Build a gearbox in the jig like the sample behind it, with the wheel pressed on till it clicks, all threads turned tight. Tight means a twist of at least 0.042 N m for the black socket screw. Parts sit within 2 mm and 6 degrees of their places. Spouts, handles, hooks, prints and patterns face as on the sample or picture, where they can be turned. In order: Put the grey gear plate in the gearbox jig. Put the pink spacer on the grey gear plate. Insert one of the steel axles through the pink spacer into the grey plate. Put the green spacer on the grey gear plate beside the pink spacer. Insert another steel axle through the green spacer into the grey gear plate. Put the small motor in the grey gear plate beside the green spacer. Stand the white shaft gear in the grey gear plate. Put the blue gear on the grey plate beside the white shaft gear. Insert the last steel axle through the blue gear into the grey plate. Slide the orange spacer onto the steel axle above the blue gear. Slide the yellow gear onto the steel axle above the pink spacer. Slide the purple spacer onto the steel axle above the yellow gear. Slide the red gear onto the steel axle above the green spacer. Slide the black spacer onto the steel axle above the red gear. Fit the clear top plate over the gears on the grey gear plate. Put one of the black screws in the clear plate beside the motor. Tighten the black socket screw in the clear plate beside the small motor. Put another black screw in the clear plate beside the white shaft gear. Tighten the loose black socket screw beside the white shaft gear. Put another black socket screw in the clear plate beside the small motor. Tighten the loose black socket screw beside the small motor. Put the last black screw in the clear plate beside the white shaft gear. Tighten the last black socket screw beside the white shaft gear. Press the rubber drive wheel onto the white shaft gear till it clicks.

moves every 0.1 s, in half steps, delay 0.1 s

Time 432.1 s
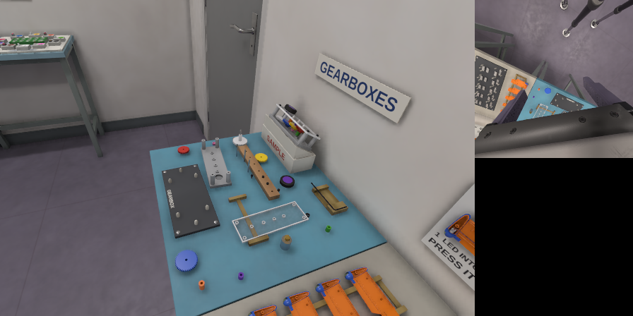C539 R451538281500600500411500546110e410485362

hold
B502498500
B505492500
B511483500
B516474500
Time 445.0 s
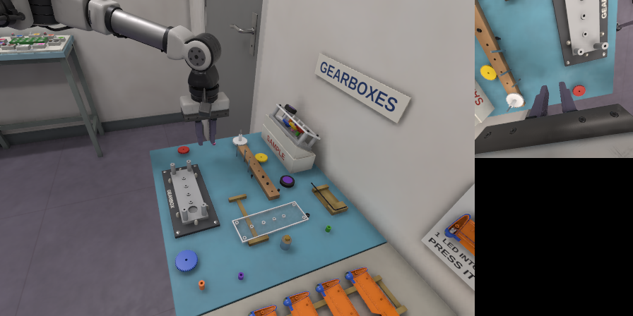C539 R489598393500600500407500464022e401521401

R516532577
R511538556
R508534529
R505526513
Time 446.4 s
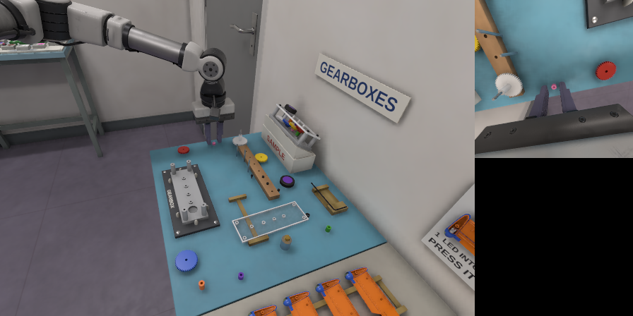C539 R492610405500600501407501464022e404528401

hold
hold
R499500501500500500486
hold
R500500500
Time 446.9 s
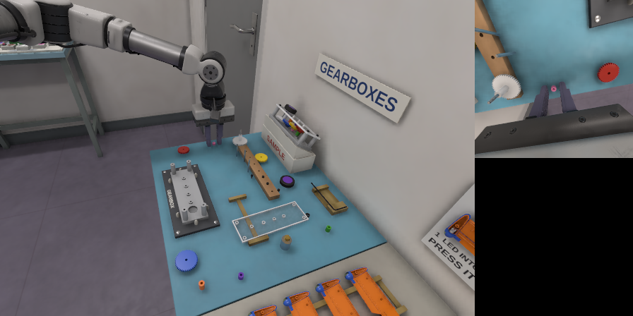C539 R492610405500600501407501464022e404528401

hold
hold
hold
hold
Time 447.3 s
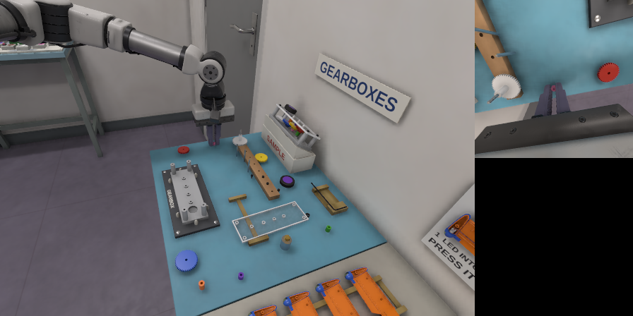C539 R492610405500600501407501464009e404528401

R500500500500500500497
hold
hold
R499486499
R498470493e493490502
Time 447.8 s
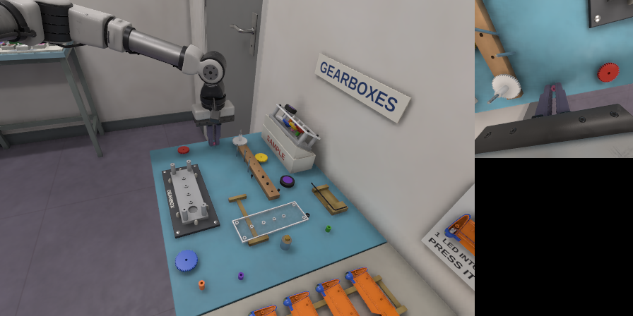C539 R492610405500600501407501464009e404528401

R494456468
R489452438
R484456411
R479466396
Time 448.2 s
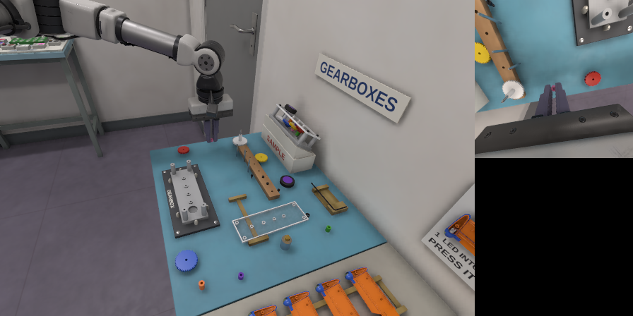C539 R490601394500600501407501464009e401523401

R479476388
R479480388
R480482386
R480486386
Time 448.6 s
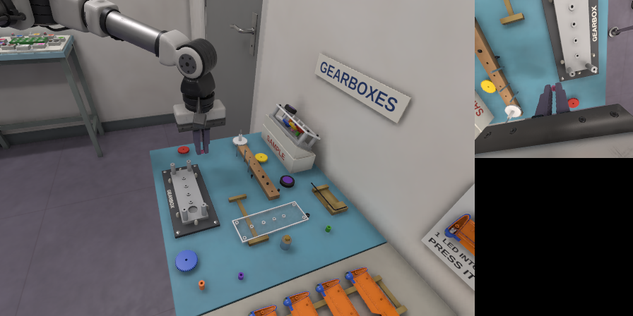C539 R485596371500600501407501463009e402519401

R480496392
R480508400e531512496
R486526424
R491540451
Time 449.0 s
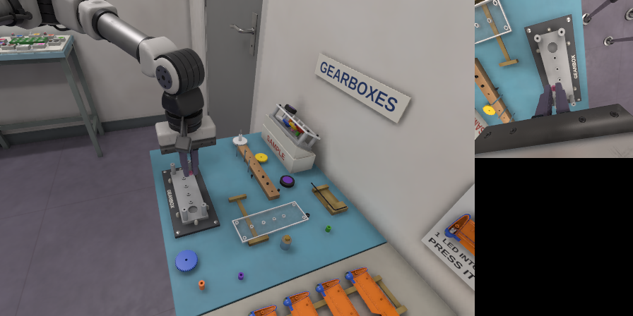C539 R482598352500600501407500464009e408520400

R496540478
R500530492
R500516500
R500506500
